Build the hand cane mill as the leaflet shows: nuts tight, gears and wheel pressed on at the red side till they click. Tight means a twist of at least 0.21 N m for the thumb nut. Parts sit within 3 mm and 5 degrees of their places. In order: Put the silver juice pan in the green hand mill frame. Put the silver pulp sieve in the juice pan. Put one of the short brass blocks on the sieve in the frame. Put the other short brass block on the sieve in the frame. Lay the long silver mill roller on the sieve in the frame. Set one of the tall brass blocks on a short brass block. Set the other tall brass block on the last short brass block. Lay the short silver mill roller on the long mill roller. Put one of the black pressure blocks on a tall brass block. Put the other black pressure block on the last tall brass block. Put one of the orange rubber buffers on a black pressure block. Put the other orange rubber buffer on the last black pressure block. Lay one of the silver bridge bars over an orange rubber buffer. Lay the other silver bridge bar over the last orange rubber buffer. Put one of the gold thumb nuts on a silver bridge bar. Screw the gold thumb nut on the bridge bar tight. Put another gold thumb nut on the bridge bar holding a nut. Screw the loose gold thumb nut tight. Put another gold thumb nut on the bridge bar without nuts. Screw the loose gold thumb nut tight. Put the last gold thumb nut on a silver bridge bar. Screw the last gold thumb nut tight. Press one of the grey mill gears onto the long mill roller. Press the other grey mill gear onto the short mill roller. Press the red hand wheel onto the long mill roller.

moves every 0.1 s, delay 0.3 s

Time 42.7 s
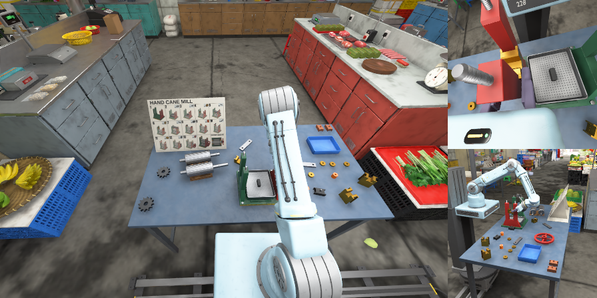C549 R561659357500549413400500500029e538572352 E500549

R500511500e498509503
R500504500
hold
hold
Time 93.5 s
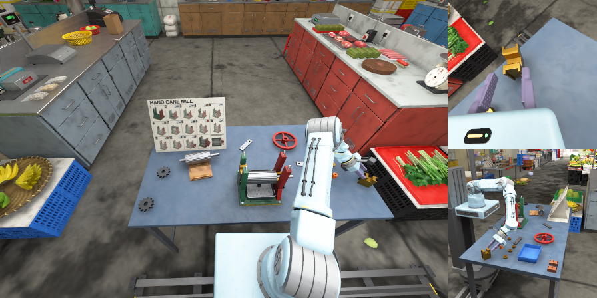C549 R674681358571550451443500418044e585599353 E500549

hold
hold
R500500499500500500475
hold
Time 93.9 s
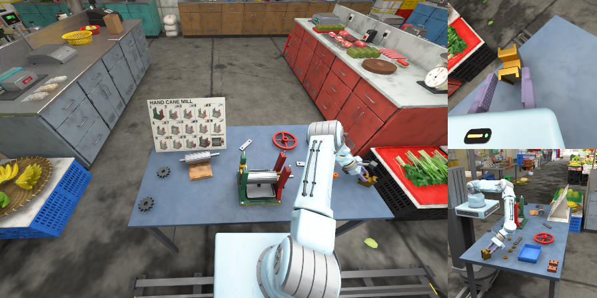C549 R676684356571550451443500418044e587602353 E500549

hold
hold
hold
hold
R500496500
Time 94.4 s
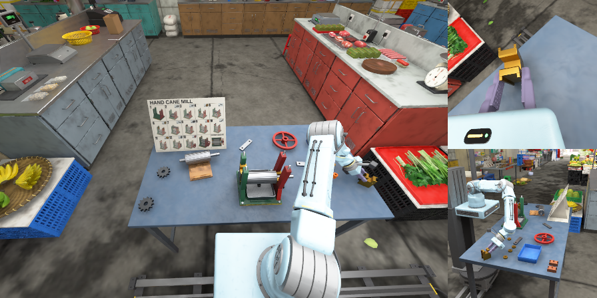C549 R676684356571550451443500418029e587602353 E500549

R500487500
R501479500
R500477500
R499481500
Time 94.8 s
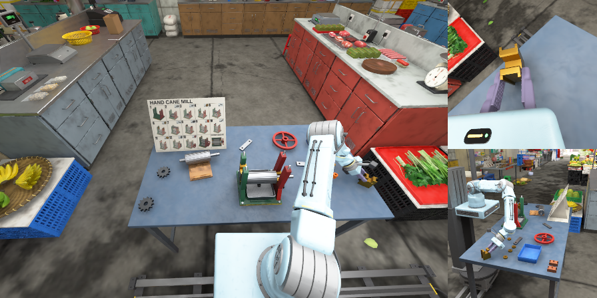C549 R676684356571550451443500418029e587602352 E500549

R500486501
R500492501
hold
hold
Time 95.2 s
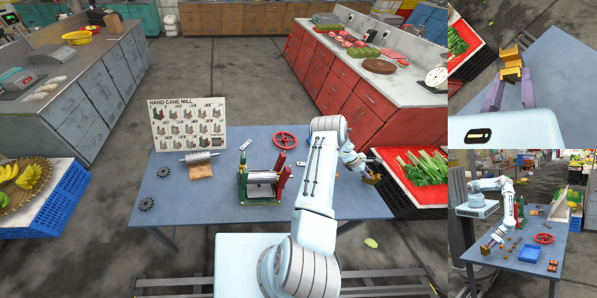C549 R676676356571551451443500418029e586595351 E500549

hold
R488493500500502499500
R473485499500505499500
R459478500501507500500
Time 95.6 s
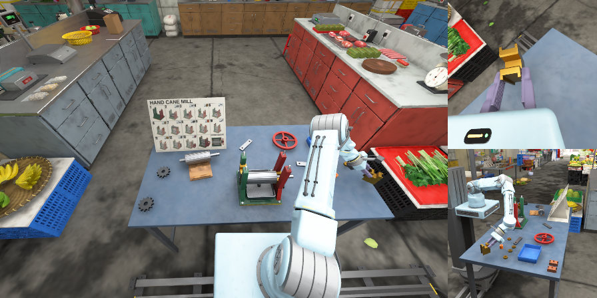C549 R676674356571551451443500418029e586594351 E500549

R451475500502510501500
R445472500501512501500
R441471500501514500500
R439470500501515500500
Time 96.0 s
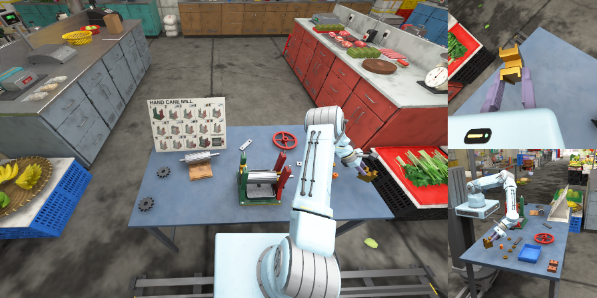C549 R663668356567552446437501423029e579588352 E500549

R439470500501515501500
R440470500500516501500
R440470500500516500500
R439470500500516500500
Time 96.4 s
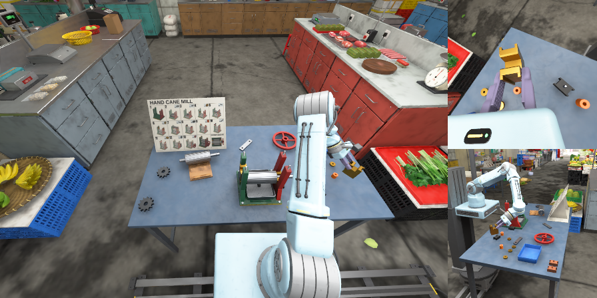C549 R638655356554554435422501437029e566575351 E500549

R440470499499516500500
R440470500499516500500
R439471501499516499500
R439471500498515499500
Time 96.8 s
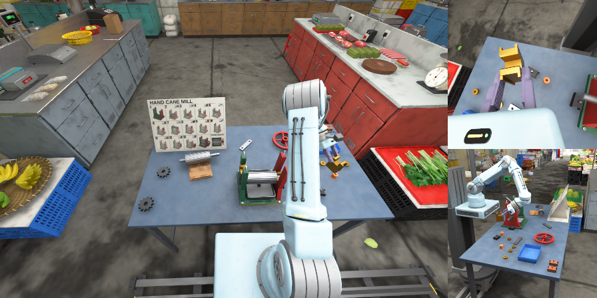C549 R613643356536555425410501457029e554564347 E500549

R439470501497515500500
R440471501497514500500
R442475501498512500500
R450488501498510500500
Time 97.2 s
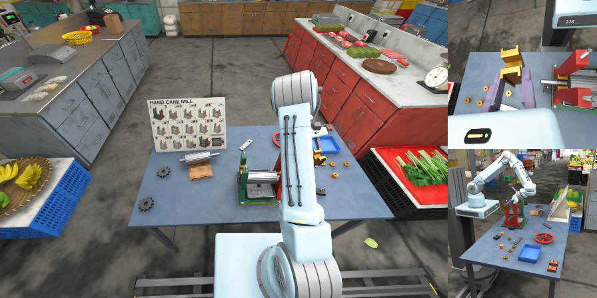C549 R587631356518553417402500478029e543557342 E500549

R461501501498508499500e483504501
R478510501
R491512500
R499508500
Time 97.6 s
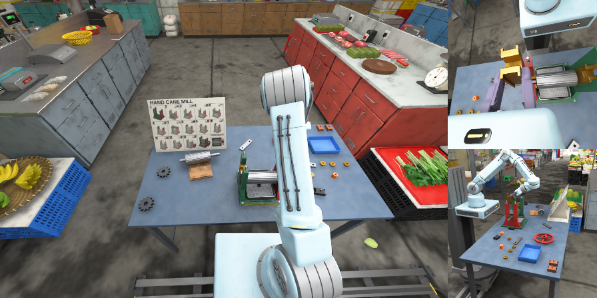C549 R564623357504551414400500495029e535552338 E500549

R500503500499501500500
hold
hold
hold
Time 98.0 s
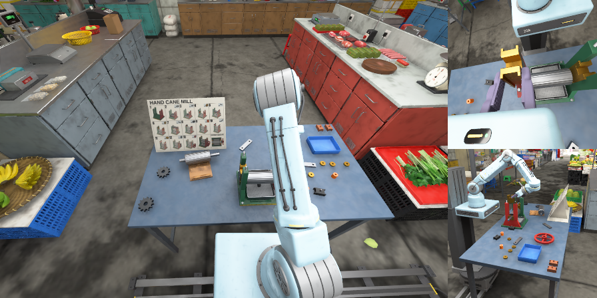C549 R560627357502551414400500498029e532555339 E500549

R500500500494500499500
R501501500489500499500
R501505501490500500500
R501507500
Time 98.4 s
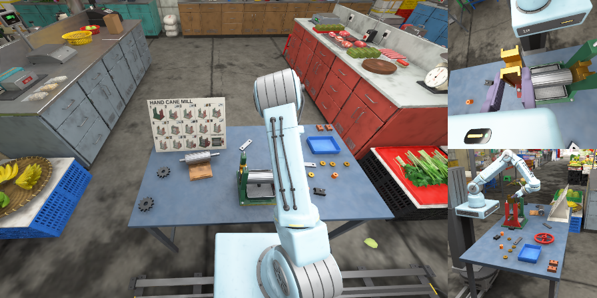C549 R560627357502550413400500498029e532555339 E500549

R500512499
R500517500
R500525500
R500532500
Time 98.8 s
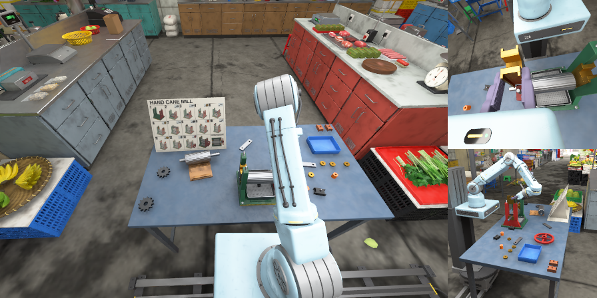C549 R561630357501541409400500498029e533560343 E500549

R500536500499500499500
R500536500e494527514
R500529500
R499522500
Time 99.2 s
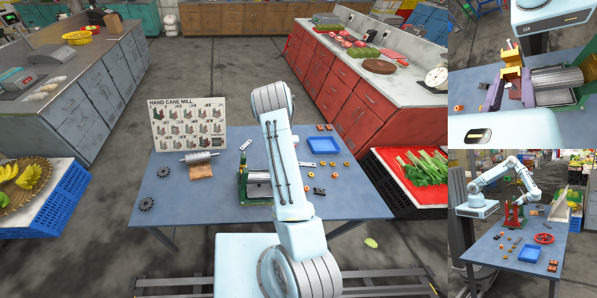C549 R561642357502541409400500498029e533566348 E500549

R500514500
R500509499
hold
R500500500
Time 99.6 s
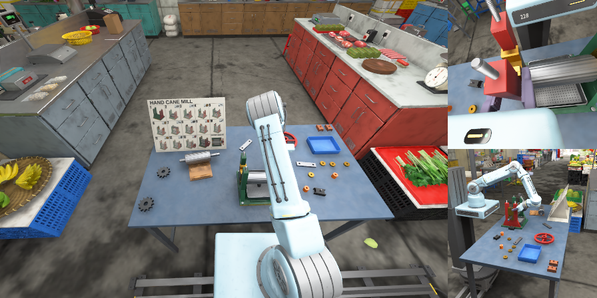C549 R560655357502540408400500498029e531576352 E500549

hold
hold
R500501499500500500514
R500500499500500500507
hold
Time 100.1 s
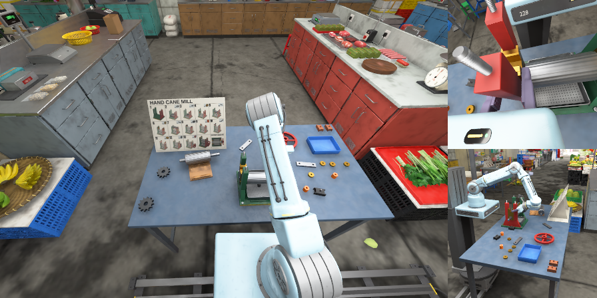C549 R561656357502540408400500498029e531578353 E500549

R500500500
hold
R499500500
hold
R499500500
hold
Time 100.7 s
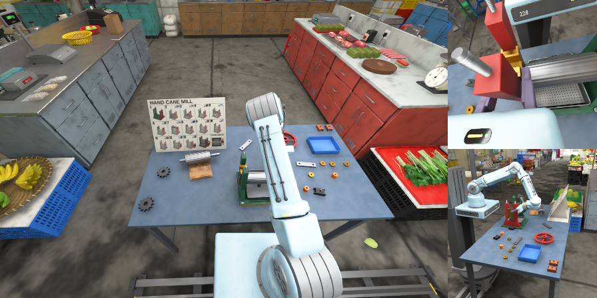C549 R561656357502540408400500498036e531578353 E500549

hold
R500496514
R498492529501499501531
R491490539503498505500
R481491541506495510500
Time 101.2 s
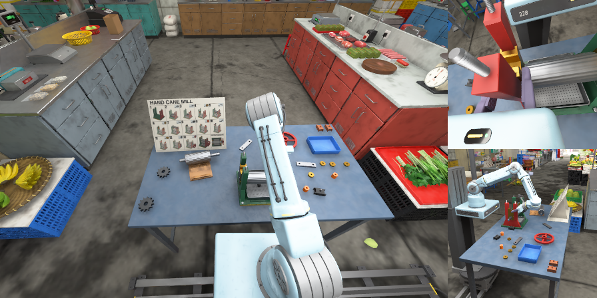C549 R560656357502540408400500498036e531578353 E500549

R463497532512491517500e491497497
R445504520517486523500
R435507510520482526500
R436509507521479527500
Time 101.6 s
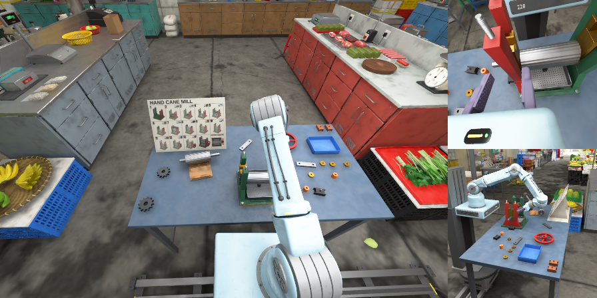C549 R556653372502545411400493494057e535581355 E500549

R437510507522475526500
R435509508524472525500e475474478
R435508508524470522500e475476477
R437508508524469519500e477480479
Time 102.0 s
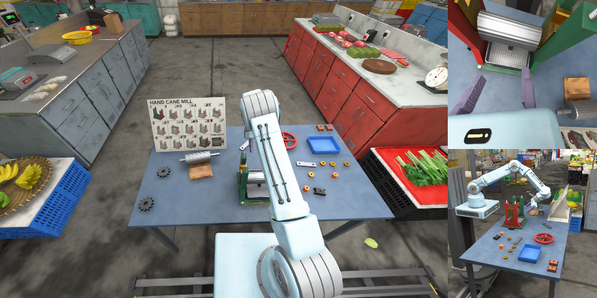C549 R531655378502568427414464464067e525572349 E500549

R435508508524467517500
R435508507523466513500
R436509508522468510500
R440512507520470507500
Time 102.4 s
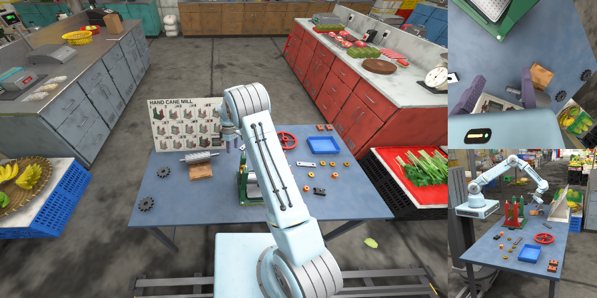C549 R503659382502590456454462420067e514563341 E500549

R452517506517475504500
R464521504513481502500
R481520503508490501500
R493516501504496500500
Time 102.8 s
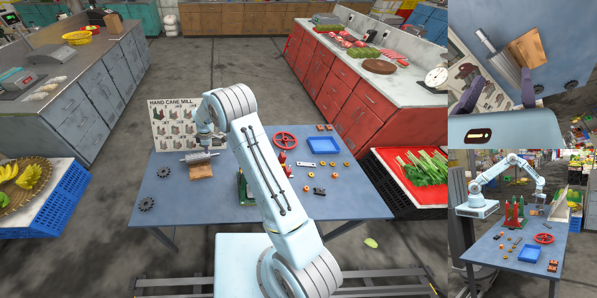C549 R476663385501599487503487401067e504561334 E500549

R500509500
R500504500
hold
hold
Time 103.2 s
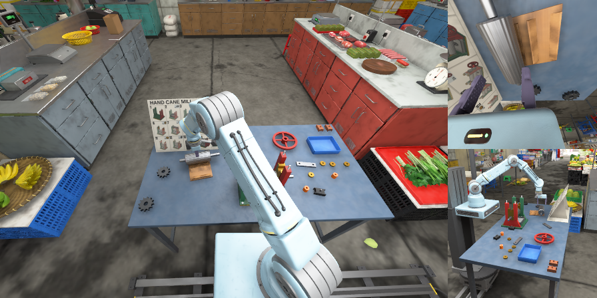C549 R466671386500600500521500402067e498566334 E500549

hold
R502511500
R502522500499500501500
R502527500
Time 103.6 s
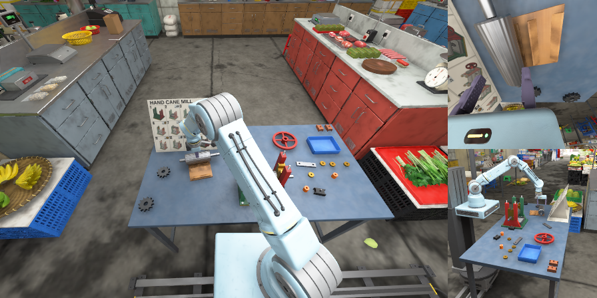C549 R466672386501600501521501402067e497566334 E500549

R502525501
R501523500e493516505
R500521500
R499515500
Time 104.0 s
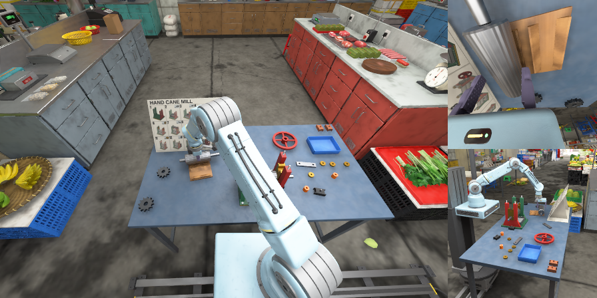C549 R467681386500600500521500402067e497571337 E500549

R500509500
R500505500
hold
hold
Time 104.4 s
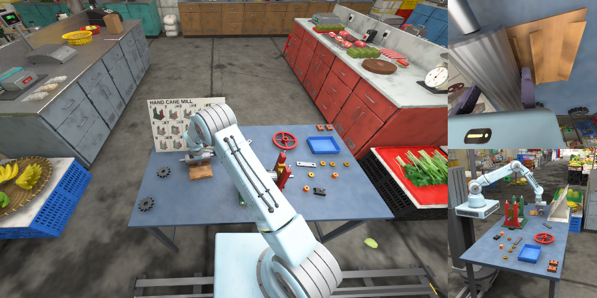C549 R467689386500600500521500402067e495577339 E500549

R500500500500500500482
hold
hold
hold
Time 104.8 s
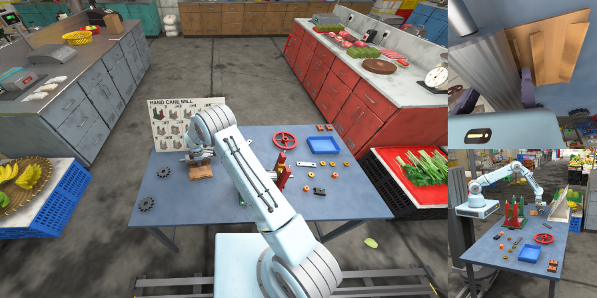C549 R467689386500600500521500402067e495578339 E500549

hold
hold
R501499498
R501490498
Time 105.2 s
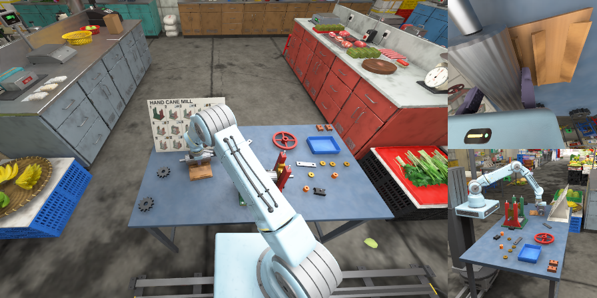C549 R467689387499600501521501402059e495578339 E500549

R501480498
R500470501
R499466501
R499473501
R500483501
